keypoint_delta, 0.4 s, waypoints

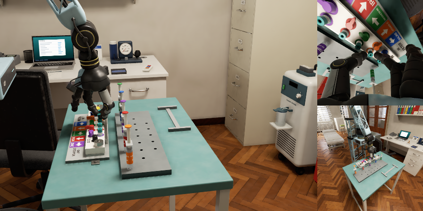R -210 400 1047, 7 98 18, -77 -6 64, 18, tips 0 -20 173, 30 104 172, 0 21 178, -30 108 170. Camera 466, 0 34 94, 100 1 0

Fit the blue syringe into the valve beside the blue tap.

R511407509501503463518502506t500492503i500520485m500505501r500512491
